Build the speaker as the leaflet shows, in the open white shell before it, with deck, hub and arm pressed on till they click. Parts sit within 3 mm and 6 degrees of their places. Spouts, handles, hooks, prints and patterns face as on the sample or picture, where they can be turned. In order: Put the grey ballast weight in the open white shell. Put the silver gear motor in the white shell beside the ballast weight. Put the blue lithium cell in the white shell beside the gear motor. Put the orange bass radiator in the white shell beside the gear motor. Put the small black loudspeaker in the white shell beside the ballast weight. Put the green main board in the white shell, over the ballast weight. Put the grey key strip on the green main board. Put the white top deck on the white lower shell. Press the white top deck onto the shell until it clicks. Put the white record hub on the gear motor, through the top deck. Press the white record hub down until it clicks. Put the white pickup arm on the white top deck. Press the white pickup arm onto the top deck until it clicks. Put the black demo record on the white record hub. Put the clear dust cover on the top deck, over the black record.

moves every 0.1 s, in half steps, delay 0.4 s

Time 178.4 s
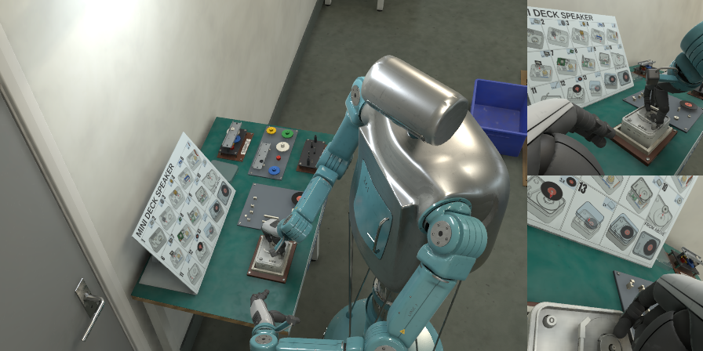C549 R485882514500600500443500582011t518528607i518564608m507544565e534834557 L490860448552567552571500429096t515512623i521394624m504394625e550818398

Rt500497500i500502500
Rt500497500i500503500
Rt499497500i499504500
Ri499504500m500500503
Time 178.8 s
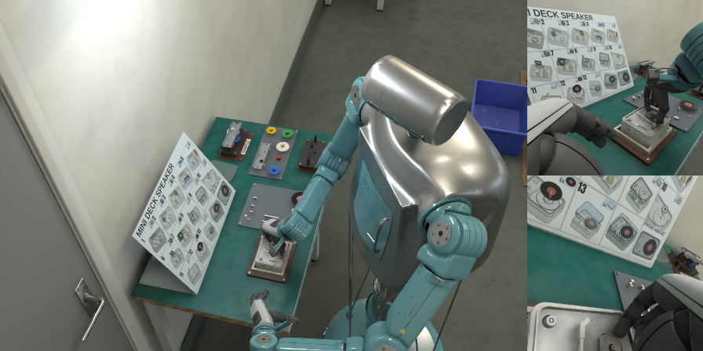C549 R485882514500600500443500582011t518528607i518565608m507544565e534834557 L490860448552567552571500429096t515512623i521394624m504394625e550818398

Rm500500506
Rm500499507
Rm500500506
R500494500
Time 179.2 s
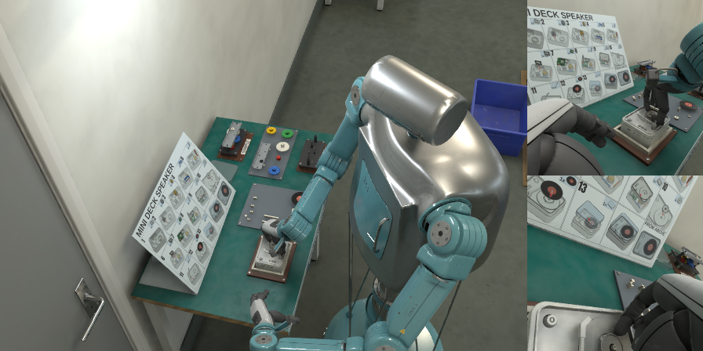C549 R485882514500600500443500582017t517524607i518568608m507544565e534834557 L490860448552567552571500429096t515512623i521394624m504394625e550818398

R500488500m500500502
R497486501
R499488502
R500492500
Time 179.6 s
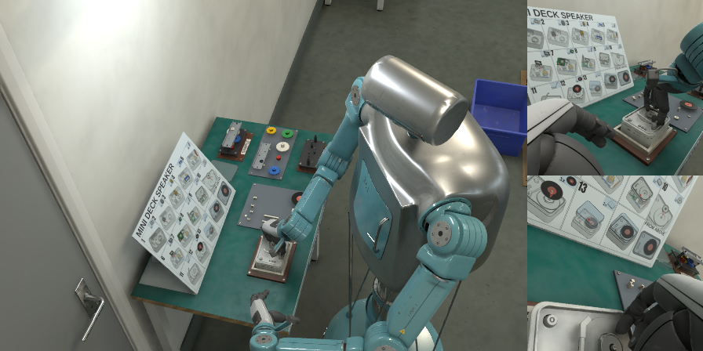C549 R485882514500600500443500582018t517523607i517570608m507544573e534834557 L490860448552567552571500429096t515512623i521394624m504394625e550818398

hold
hold
hold
R500482500500498500500t499495500i499505500e536512481
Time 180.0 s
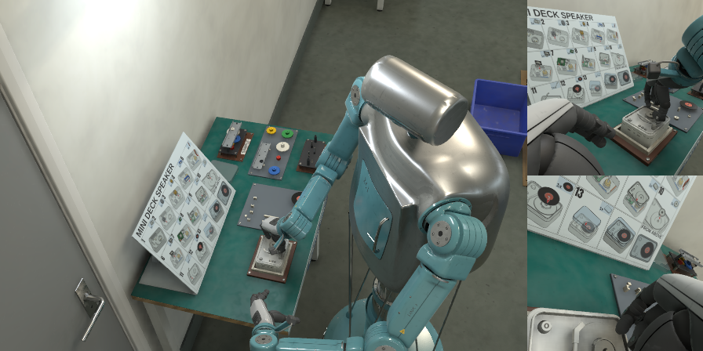C549 R485879514500600500443500582018t517523607i517570608m507543574e533834557 L490860448552567552571500429096t515512623i521394624m504394625e550818398

R504466508499496502500t498489504i498511503e559518477
R517468536499486504500i498510504e563512520
R527482563496474505500e566502570
R533496580495466507500
R536504585495464507500i500501500
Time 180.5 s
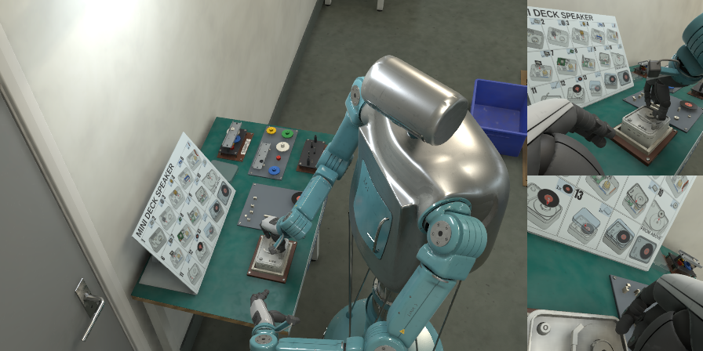C549 R484878514500600499442501582019t516523607i517571608m507543574e536835556 L490860448552567552571500429096t515512623i521394624m504394625e550818398

R537508587494462506500
R537510587494462504500
R537510587492462504500
R537508587492462504500e516380635
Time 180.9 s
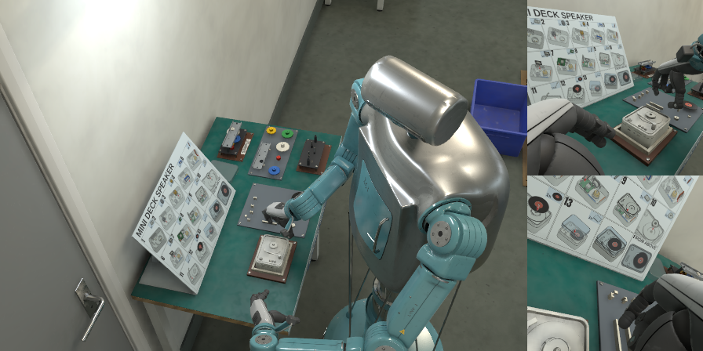C549 R489873525497600497430501571034t515513610i515581612m507543574e550836568 L490860448552567552571500429096t515512623i521394624m504394625e550819398

R537508587492462504500e499362623
R533510586492462504500e482356600
R531516579492464504500e466368571
R528524565493470502500e463400544
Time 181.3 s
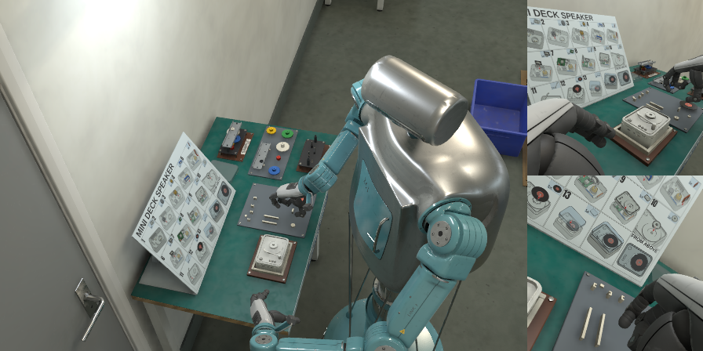C549 R497875543495599491413500549035t515512611i515581612m507543574e560821598 L490860448552567552571500429096t515512623i521394624m504394625e550819398

R519532541494480500500
R508536518
R502524505
hold
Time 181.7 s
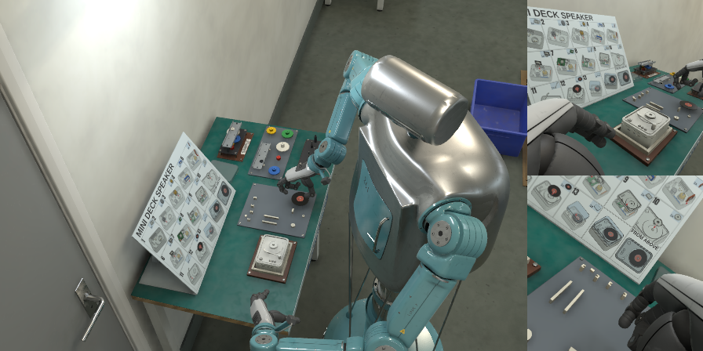C549 R504877561496599484403500523035t515512611i515581612m507543574e557791619 L490860448552567552571500429096t515512623i521394624m504394625e550818398

hold
hold
R500510500
R500520500502500501500
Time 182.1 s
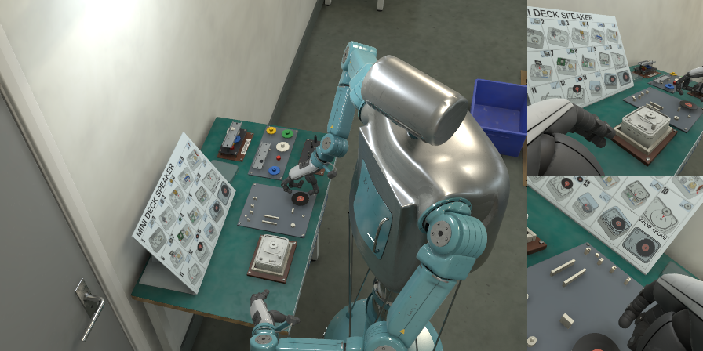C549 R507884566497598481401500515035t515512611i515581612m507543574e556788621 L490860448552567552571500429096t515512623i521394624m504394625e550818398

R500526500
R500526500
R500522500
R500516500
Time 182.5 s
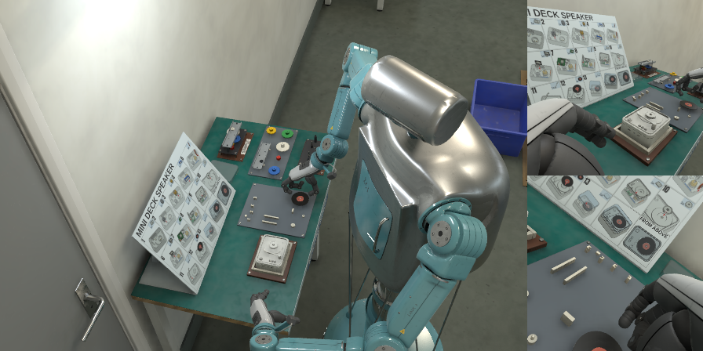C549 R507885566497598481401500515035t515512611i515581612m507543574e556789621 L490860448552567552571500429096t515512623i521394624m504394625e550818398

hold
hold
hold
Rt501503500i501497500
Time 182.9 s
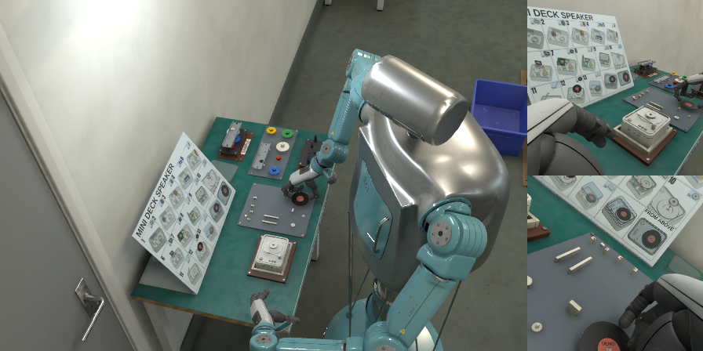C549 R507890566497598482401500515035t515512611i515581612m507543574e560794618 L490860448552567552571500429096t515512623i521394624m504394625e550818398

Rt501504500i501496500m500500497
hold
R500502500501500498500t500503500m500500497
Rm500500497
Rm500500497
Rm500500497
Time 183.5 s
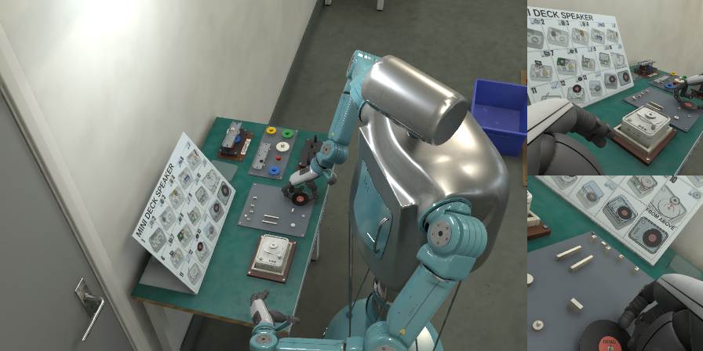C549 R507890566497598482401500515033t515513611i516581612m507543572e560794618 L490860448552567552571500429096t515512623i521394624m504394625e550818398

R500502500
R500502500
R500498500
R500494500
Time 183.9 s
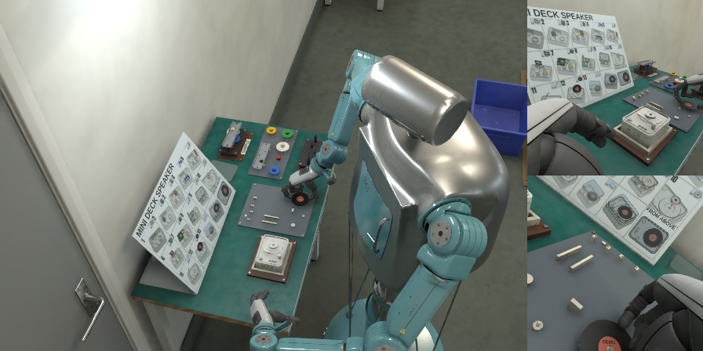C549 R507890566498598482401500515032t515514610i516580612m507543569e559794618 L490860448552567552571500429096t515512623i521394624m504394625e550818398

R500488500
R500482500i500498499m500501499
R500484500
R500492500
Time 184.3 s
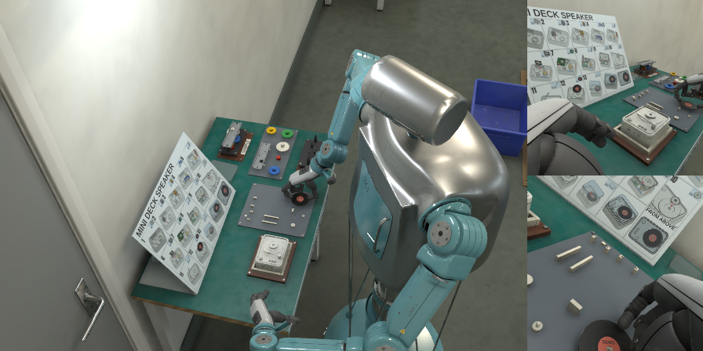C549 R507890566498598482401500515032t515514611i516579612m507543567e559794618 L490860448552567552571500429096t515512623i521394624m504394625e550818398

hold
hold
R496496486500504500500
R489490471502510501500
